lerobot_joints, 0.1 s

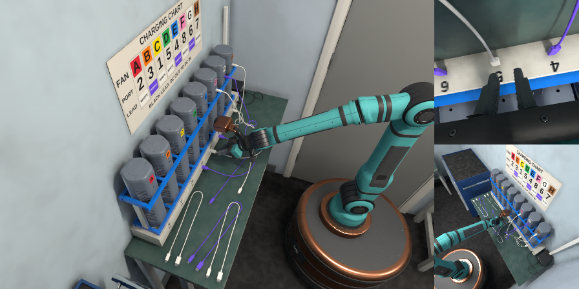R joints -22 -3 124 -46 11 51, 703 230 854, 77 16 -62, -21 98 -1, 22. Camera 308 947 1833, 33 -57 -75, -87 -50 0
{"j1.pos": -22.3, "j2.pos": -3.1, "j3.pos": 123.8, "j4.pos": -45.6, "j5.pos": 11.3, "j6.pos": 51.0, "grip.pos": 20}

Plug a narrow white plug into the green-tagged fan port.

{"j1.pos": -22.4, "j2.pos": -4.8, "j3.pos": 122.9, "j4.pos": -13.9, "j5.pos": 13.4, "j6.pos": 16.2, "grip.pos": 20}
